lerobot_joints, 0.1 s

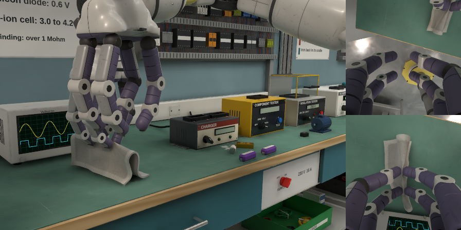R joints -65 147 61 89 -68 77 172, 763 -287 895, 0 0 -100, 56 83 0, 1, tips 29 -16 233, 29 11 231, -29 14 232, -29 -13 231. L joints 98 5 -80 80 -84 101 -45, 671 -73 987, 0 0 -100, -52 -86 0, 31, tips 29 28 235, 29 -28 235, -29 -28 235, -29 28 235. Torso joints 536. Camera 535 566 1103, 5 -98 -16, -100 -6 1
{"right_j1.pos": -64.5, "right_j2.pos": 146.7, "right_j3.pos": 60.9, "right_j4.pos": 89.4, "right_j5.pos": -68.3, "right_j6.pos": 76.6, "right_j7.pos": 172.4, "right_grip.pos": 1, "right_thumb_x.pos": 29.5, "right_thumb_y.pos": -16.0, "right_thumb_z.pos": 232.7, "right_index_x.pos": 29.5, "right_index_y.pos": 10.8, "right_index_z.pos": 230.7, "right_middle_x.pos": -29.5, "right_middle_y.pos": 14.2, "right_middle_z.pos": 232.2, "right_ring_x.pos": -29.5, "right_ring_y.pos": -13.3, "right_ring_z.pos": 231.4, "left_j1.pos": 97.7, "left_j2.pos": 5.3, "left_j3.pos": -80.4, "left_j4.pos": 80.4, "left_j5.pos": -84.2, "left_j6.pos": 101.3, "left_j7.pos": -44.8, "left_grip.pos": 15, "left_thumb_x.pos": 29.5, "left_thumb_y.pos": 28.3, "left_thumb_z.pos": 234.6, "left_index_x.pos": 29.5, "left_index_y.pos": -28.1, "left_index_z.pos": 234.7, "left_middle_x.pos": -29.5, "left_middle_y.pos": -28.1, "left_middle_z.pos": 234.7, "left_ring_x.pos": -29.5, "left_ring_y.pos": 28.0, "left_ring_z.pos": 234.7, "t1.pos": 536.0}

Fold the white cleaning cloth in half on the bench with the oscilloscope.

{"right_j1.pos": -62.3, "right_j2.pos": 144.2, "right_j3.pos": 58.1, "right_j4.pos": 92.6, "right_j5.pos": -67.5, "right_j6.pos": 73.9, "right_j7.pos": 172.3, "right_grip.pos": 0, "right_thumb_x.pos": 29.5, "right_thumb_y.pos": 0.4, "right_thumb_z.pos": 225.4, "right_index_x.pos": 29.5, "right_index_y.pos": -8.7, "right_index_z.pos": 222.2, "right_middle_x.pos": -29.5, "right_middle_y.pos": -9.8, "right_middle_z.pos": 221.1, "right_ring_x.pos": -29.5, "right_ring_y.pos": 8.7, "right_ring_z.pos": 221.4, "left_j1.pos": 97.7, "left_j2.pos": 5.2, "left_j3.pos": -80.4, "left_j4.pos": 80.4, "left_j5.pos": -84.2, "left_j6.pos": 101.4, "left_j7.pos": -44.8, "left_grip.pos": 16, "left_thumb_x.pos": 29.5, "left_thumb_y.pos": 28.7, "left_thumb_z.pos": 235.0, "left_index_x.pos": 29.5, "left_index_y.pos": -28.5, "left_index_z.pos": 234.8, "left_middle_x.pos": -29.5, "left_middle_y.pos": -28.5, "left_middle_z.pos": 234.8, "left_ring_x.pos": -29.5, "left_ring_y.pos": 28.5, "left_ring_z.pos": 234.9, "t1.pos": 536.2}
